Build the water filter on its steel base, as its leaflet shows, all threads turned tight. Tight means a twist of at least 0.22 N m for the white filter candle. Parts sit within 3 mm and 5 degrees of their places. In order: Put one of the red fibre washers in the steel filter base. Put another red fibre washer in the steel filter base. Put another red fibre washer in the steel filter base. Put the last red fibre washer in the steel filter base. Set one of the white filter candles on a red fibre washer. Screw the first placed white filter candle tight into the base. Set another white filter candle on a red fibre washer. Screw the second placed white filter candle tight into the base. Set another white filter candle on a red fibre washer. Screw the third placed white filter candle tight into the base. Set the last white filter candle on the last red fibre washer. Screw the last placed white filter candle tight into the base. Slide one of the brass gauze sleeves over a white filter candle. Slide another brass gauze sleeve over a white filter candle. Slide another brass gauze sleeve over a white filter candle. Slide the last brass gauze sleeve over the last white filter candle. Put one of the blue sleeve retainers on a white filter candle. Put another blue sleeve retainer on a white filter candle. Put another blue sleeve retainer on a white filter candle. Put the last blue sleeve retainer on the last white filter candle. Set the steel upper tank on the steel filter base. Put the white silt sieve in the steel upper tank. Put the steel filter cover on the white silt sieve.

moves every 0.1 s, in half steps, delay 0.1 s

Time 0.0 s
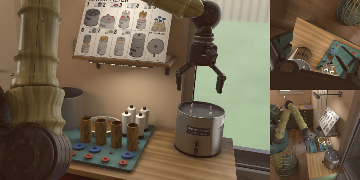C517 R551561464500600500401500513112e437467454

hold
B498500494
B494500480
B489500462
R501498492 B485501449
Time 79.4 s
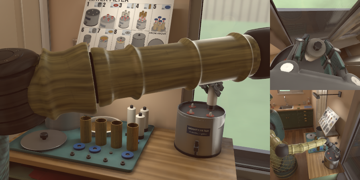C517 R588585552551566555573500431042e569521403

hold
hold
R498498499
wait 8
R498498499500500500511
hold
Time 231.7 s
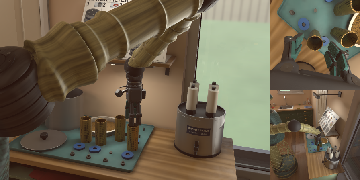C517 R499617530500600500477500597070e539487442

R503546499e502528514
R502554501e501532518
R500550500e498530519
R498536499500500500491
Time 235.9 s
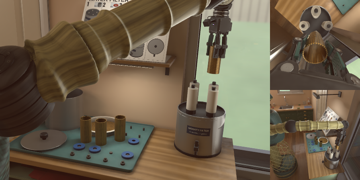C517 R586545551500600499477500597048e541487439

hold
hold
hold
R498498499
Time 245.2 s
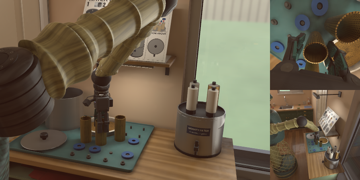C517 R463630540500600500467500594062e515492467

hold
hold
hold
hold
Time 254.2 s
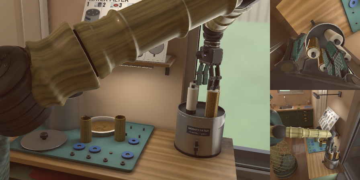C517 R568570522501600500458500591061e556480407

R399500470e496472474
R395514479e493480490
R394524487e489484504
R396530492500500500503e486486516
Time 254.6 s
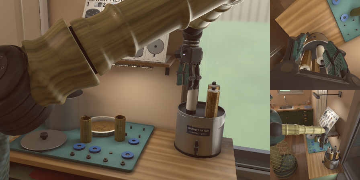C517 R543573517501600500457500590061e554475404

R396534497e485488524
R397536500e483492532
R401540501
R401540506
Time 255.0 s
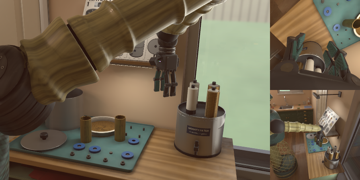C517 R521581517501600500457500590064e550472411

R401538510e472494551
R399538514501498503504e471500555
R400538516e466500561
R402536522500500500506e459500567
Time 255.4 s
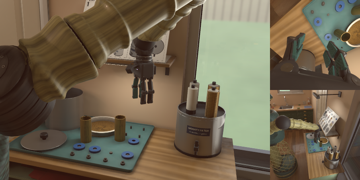C517 R502589520501600500456500590068e542471424

R403534526e454502572
R403534531e452504573
R405532536501500503500e447508573
R408532539e445514574
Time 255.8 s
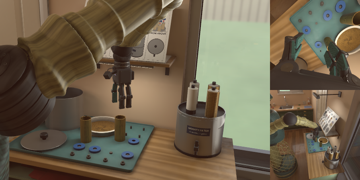C517 R478598527501600500457501590070e531471440

R407532541e441516572
R410532545502502501500e439518571
R409534547e437524570
R413534546e436528568
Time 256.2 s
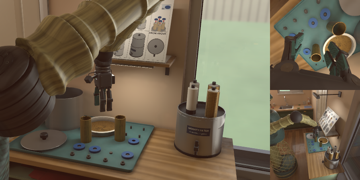C517 R461604536501600500457500590070e517476457

R417542542e438534564
R425544539e443536558
R448540527
R474532514
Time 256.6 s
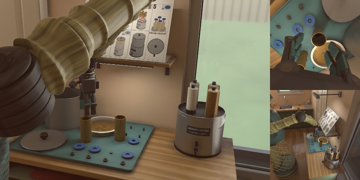C517 R444614544501600500457500590070e505483469

R494518504
R500504500
hold
R500498500500500500500
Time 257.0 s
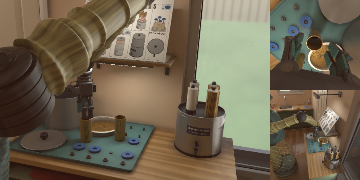C517 R444616545500600500457500590070e503484470

R500502500
R503514499
R504528500
R504544502e501530513
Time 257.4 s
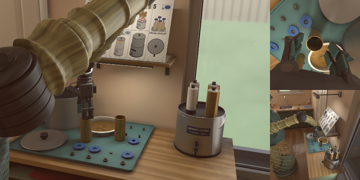C517 R445619544500600500457500590070e503485471

R502554501e499536517
R501550498e495530515
R498534499
R500518500
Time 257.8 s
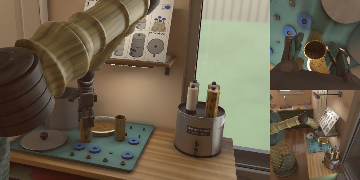C517 R445629545500600500457500590070e502492475

hold
hold
R498498499500500500492
R498500499
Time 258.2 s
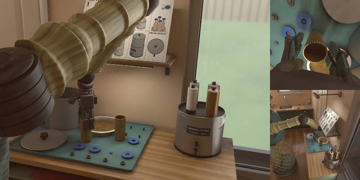C517 R445630545500600500457500590062e502492475

hold
hold
R500500500500500500477
hold
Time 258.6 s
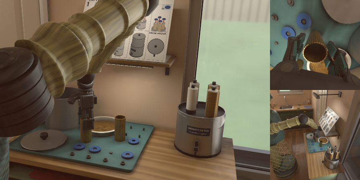C517 R445630545500600500457500590049e502492475

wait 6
R500502500
hold
hold
R502486501
R503468497
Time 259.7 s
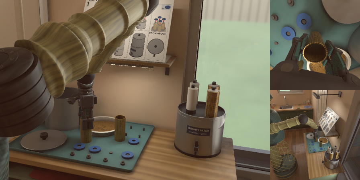C517 R445629545500600500457500590049e502492475

R512450488e520468476
R525440474e534460463
R546438457e547452449
R560442444e557450436
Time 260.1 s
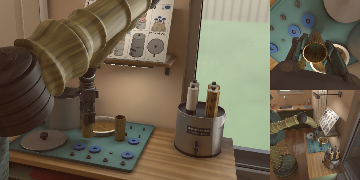C517 R449619541500600501457499590049e509482466

R568446436e561452429
R570450433e562456425
R574450434e562460421
R576452438498502499500e559466419
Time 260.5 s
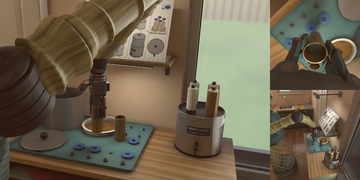C517 R464607527500600501457499590049e522472450

R578448445e558470414
R579444452e557474414
R582440460e553480412
R583440467498502499500e550486413
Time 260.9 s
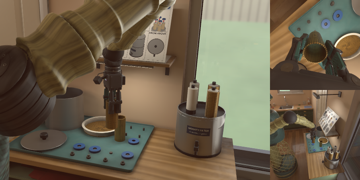C517 R482595515500600501458499591049e535466430

R585436477e543490419
R585434486e536490424
R585432492e531494433
R584430499e527496440
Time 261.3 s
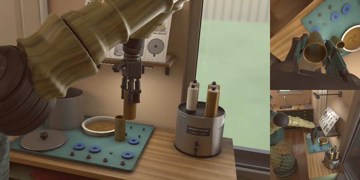C517 R500581511500600501459499591049e544465412

R583430505e520498450
R583430511e515500461
R584432518e511500470
R581434524e506500483
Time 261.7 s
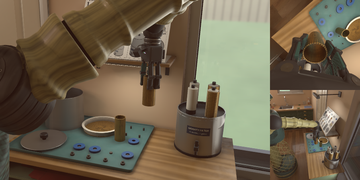C517 R519566512500600500459500591049e548465403

R583436531e502502495
R581440539500498500500e500504509
R581446550e496506524
R579454558e492508538
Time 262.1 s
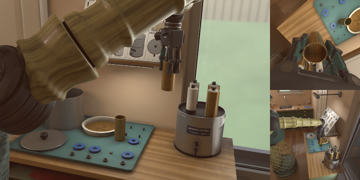C517 R537552519499600500458500591049e549466404

R575464567e487512553
R568472577e480516568
R562480585502498496500e474522581
R559488588e473530589
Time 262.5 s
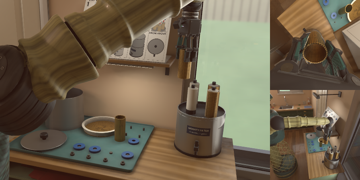C517 R555544537499600500458500591049e545470418

R556494589e469536593
R554500584e467542593
R538506561e474538572
R522510539
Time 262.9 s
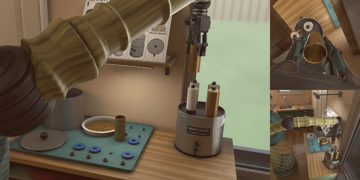C517 R566543553499600500457500590049e538479437

R509506515
hold
R497498501
hold
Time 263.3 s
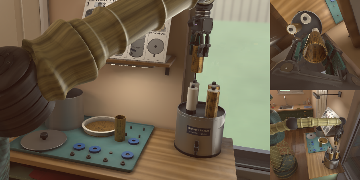C517 R568544556500600500457500590049e537480439

R499502502
R497508501
R497518501
R497526503
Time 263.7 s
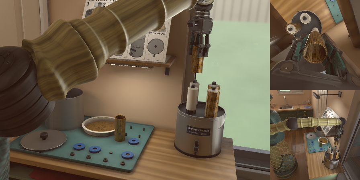C517 R567546557500600500457500590049e537481440

R497530503
R497530501
R497530501
R497528501
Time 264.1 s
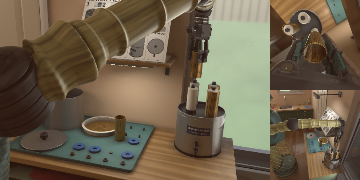C517 R567553557500600500457500590049e538483441

R498530499
R498532499e511516500
R500536500
R500546500
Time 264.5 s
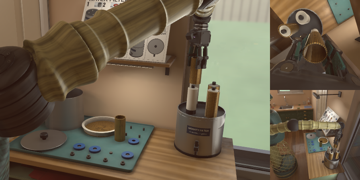C517 R567560557500600500457500590049e540486441

R498554499
R498556499
R499554497
R499556497e511528505
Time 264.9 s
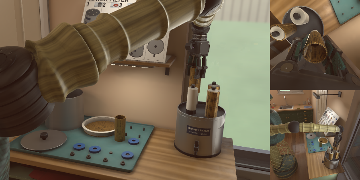C517 R567572557500600500457500590049e541491442

R500556500e509530504
R500550500e506524507
R498540499e504518506
R498524499
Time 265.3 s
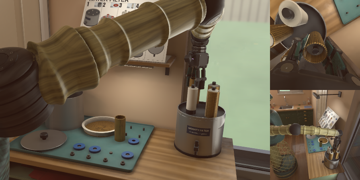C517 R568585557500600500457500590049e542496443

R498514499
hold
hold
hold
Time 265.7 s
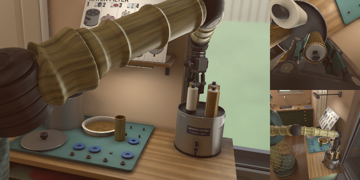C517 R567587557500600500457500590049e542497443

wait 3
R497498501
hold
hold
R498498499
hold
R498498499500500500512
hold
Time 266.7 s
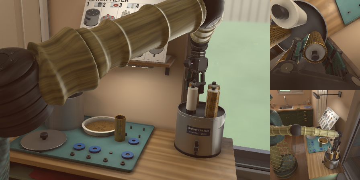C517 R567587557500600500457500590049e542497443

hold
hold
R500490500
R500474500
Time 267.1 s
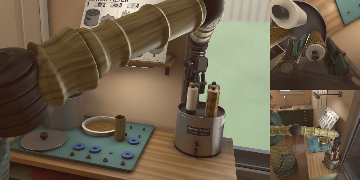C517 R567586557500600500457500590061e542497443

R495454496500496500500
R488438488500488500500
R480424476501476498500e511456461
R469418457502462496500e519446438
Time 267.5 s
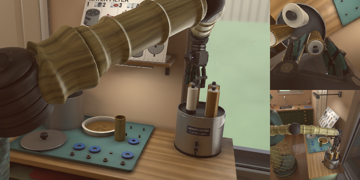C517 R565573554501600501449500586061e543489438

R461416445504452495500e524442423
R455416440505444494500e525446415
R451420438507440494500
R447426437509440495500
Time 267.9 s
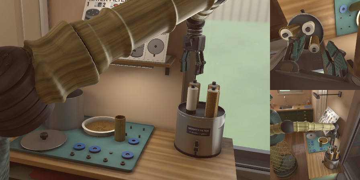C517 R558558543504600505422500563061e548477419

R440438438509444495500
R428454437511450496500e526486413
R415484446511462496503e524496427
R410520457510480498500e517500453
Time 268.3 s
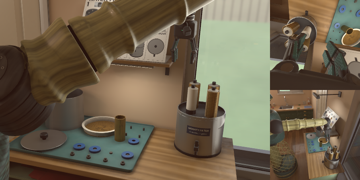C517 R541546528505598517403501525064e554472400

R411550473509492500500e509502480
R417568489509496500500e502506501
R422578498507500499504e498508519
R427580502506502501500
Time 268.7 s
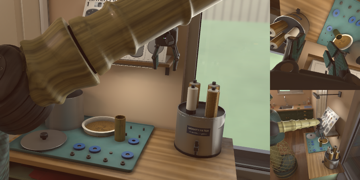C517 R525558524506597523402501521067e554473400

R427580511
R426582517504500502500
R429580525503502499500e476508568
R432580529503502499500e474514576
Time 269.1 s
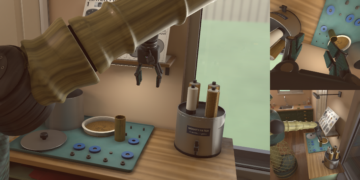C517 R508578528507596526403501523068e550474413

R435578537502502501503e467514582
R437576542e462520588
R437576546500502500500e460528589
R440576550500502500500e455532589
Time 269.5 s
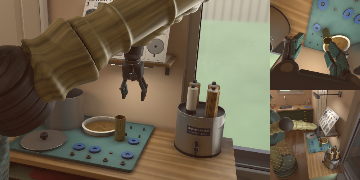C517 R494595537507596526403501524071e541478432

R445580550500502500500e457538586
R452580548499502502500e459546580
R463570538e467542562
R480552524e480532539
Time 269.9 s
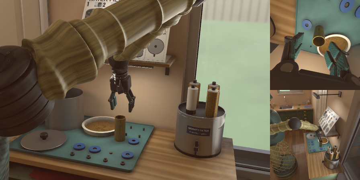C517 R484611546507597524403500525071e532487449

R492528512e491518520
hold
R500502500
hold
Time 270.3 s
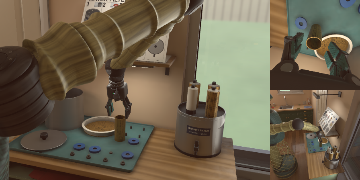C517 R482616548507597525403500525071e531489452

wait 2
R500498500
hold
R500500500
hold
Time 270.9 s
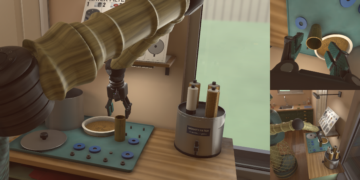C517 R482616548507597525403500525071e531489452

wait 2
R501514503
R504530506
R506544511
R507550514e495536522
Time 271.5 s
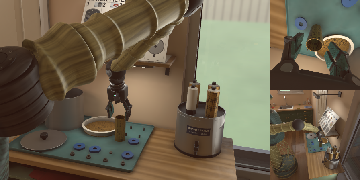C517 R483622550506597525403500525071e530493455

R504546511e496536518
R503534508e496524514
R500518504e496512509
Re498504504
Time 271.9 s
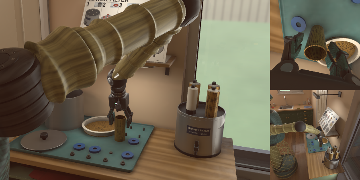C517 R484630552506597525403500525071e530498458

hold
R498498499500500500491
hold
R500500500
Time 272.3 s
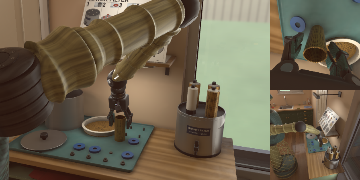C517 R484630552506597525403500525062e530498458

hold
R500500500500500500476
hold
hold
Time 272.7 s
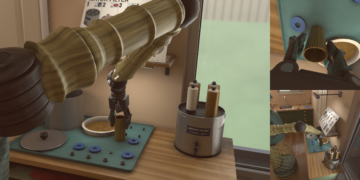C517 R484630552506597525403500525050e530498458

hold
hold
hold
R500486500
R499468497
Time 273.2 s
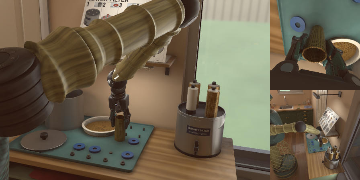C517 R484629552506597525403500525050e530498457

R502452486e511470476
R507448466e521464463
R516454439500502500500e530458448
R524466414e539458434
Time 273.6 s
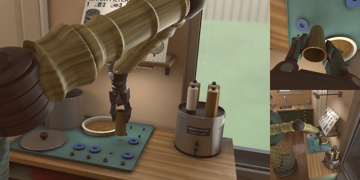C517 R486619544507596525403500526050e534489449

R530470404498502499500e548464423
R536466406498502499500
R546454422
R557438438498502499500
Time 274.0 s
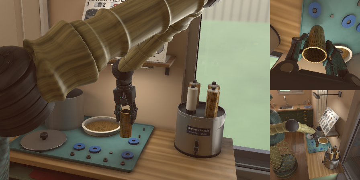C517 R494611525507596526404500527050e544481431

R562426456e540472406
R562420469497502501500e537480409
R565418479497502501500e529482417
R566418486498504499500e524484423
